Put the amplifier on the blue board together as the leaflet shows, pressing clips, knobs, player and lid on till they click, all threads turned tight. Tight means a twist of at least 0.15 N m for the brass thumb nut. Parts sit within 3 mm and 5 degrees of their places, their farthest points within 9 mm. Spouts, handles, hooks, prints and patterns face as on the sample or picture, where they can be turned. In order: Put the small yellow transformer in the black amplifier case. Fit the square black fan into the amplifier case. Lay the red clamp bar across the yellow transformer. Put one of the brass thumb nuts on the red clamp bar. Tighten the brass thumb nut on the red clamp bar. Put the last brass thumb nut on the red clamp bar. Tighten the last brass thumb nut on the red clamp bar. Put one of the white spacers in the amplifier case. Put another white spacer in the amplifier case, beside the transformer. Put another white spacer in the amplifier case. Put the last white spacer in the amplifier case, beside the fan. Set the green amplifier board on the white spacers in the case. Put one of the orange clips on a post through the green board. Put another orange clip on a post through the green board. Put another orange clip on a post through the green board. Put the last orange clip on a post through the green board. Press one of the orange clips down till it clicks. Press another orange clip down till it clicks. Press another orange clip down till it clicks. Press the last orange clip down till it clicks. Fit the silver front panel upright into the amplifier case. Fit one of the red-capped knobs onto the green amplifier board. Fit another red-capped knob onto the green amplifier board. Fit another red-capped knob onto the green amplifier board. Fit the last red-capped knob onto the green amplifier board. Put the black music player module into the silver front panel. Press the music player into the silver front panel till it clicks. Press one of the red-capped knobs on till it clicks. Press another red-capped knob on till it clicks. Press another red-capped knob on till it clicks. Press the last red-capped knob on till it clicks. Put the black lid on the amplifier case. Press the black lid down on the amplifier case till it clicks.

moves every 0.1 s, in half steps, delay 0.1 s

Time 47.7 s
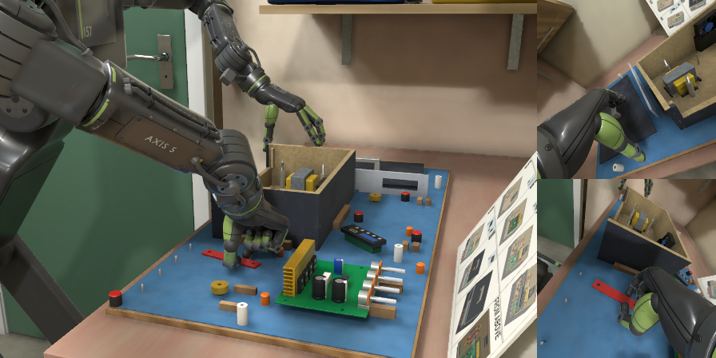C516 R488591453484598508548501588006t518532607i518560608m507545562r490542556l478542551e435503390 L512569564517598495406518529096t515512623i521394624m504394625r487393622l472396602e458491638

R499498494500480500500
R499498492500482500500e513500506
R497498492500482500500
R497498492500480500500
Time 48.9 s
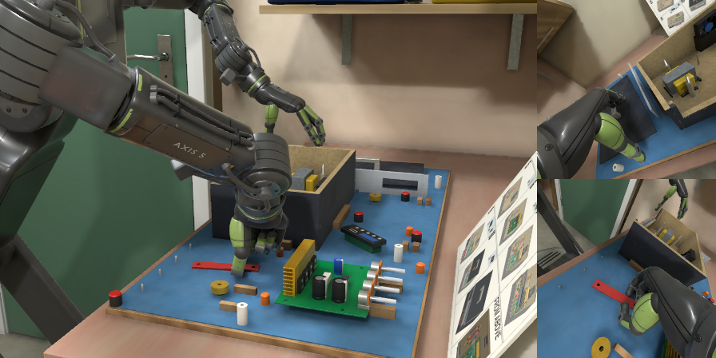C516 R487591448482598501510500600006t518532607i518560608m507545562r490542556l478542551e440506393 L512569564517598495406518529096t515512623i521394624m504394625r487393622l472396602e458491638

R498498498
R498498498500498500500
hold
hold
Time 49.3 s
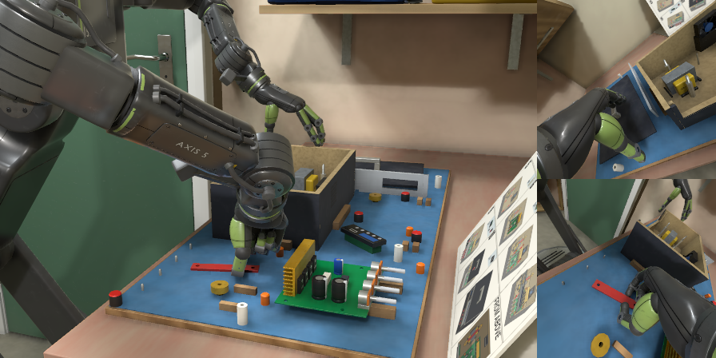C516 R487591447482598501508501600006t518532607i518560608m507545562r490542556l478542551e440506394 L512569564517598495406518529096t515512623i521394624m504394625r487393622l472396602e458491638

hold
Rt500502499i501497499 L501488492500500498500
Rt501500500i500499500 L503478480501502496500
Rt500498500i500502500 L499478464499508494500
Rt500495500i499505500 L495486451495516491500
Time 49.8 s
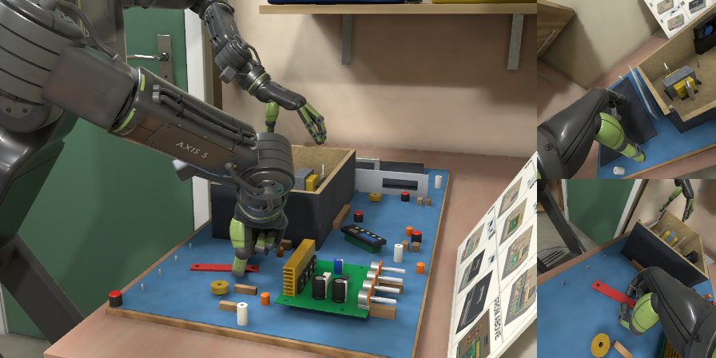C516 R487591447482598501508501600006t518532607i518560608m507545562r490542556l478542551e440506394 L513567561519598495407520530096t515512623i521394624m504394625r487393622l472396602e460491637

Rt499494501i499507500m500499503r500499502l500499501 L483486449491524491500
Rt499497500m500499507r500497503l501497503 L472482456491530491500
R498496502m500498507r500499506l500499504 L462480456491534493500
R498494502t500501499i500501499m500500506r500500504l500499503 L458480452492536497500
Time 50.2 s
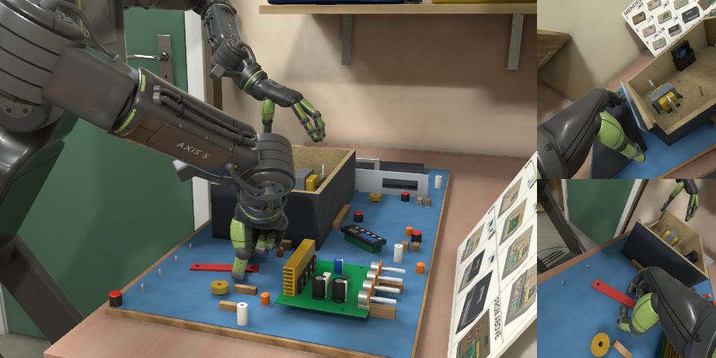C516 R487591447482598501508501600014t517526607i517567608m507543567r490540559l478540553e440506394 L509564550524596486415528546096t515512623i521394624m504394625r487393622l472396602e460492637

R500480500m500500505r500500503l500501504 L455480447496536499500
R500464500r500500502 L452480441498536500500e524486485
R498448500r500500502 L450476436502536500500e538478473
R496444499r500500502l500500501 L453470435506536501500e550466463
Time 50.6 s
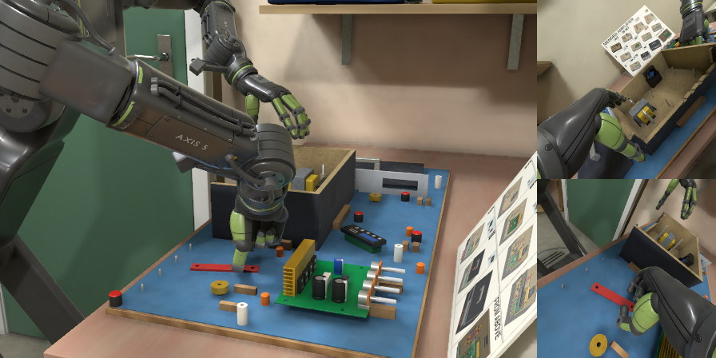C516 R487586448482598501508501600013t517527607i517567607m507543573r490540563l478540557e439503392 L499560538519596477431529566096t515512623i521394624m504394625r487393622l472396602e465490633

R498458500m500500501r500500502e497486495 L455464435510536503500e556450449
R498480500r500500502l501499502e500490498 L456462437514534504500e559436438
L458458438516534504500e558420421
L463456436518532505500e554404407
